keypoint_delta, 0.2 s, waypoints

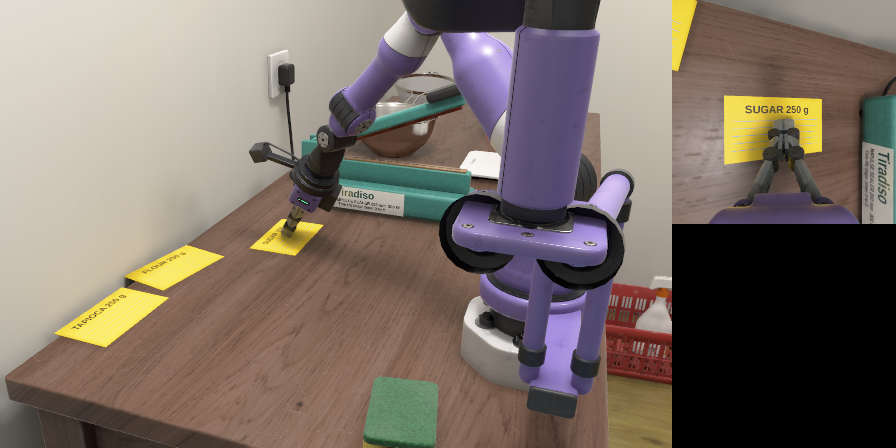R -69 419 982, -35 84 41, 27 -33 90, 0. Camera 436, 1 39 92, 100 -1 0

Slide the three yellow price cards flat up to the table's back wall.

R468506509485495496487493504
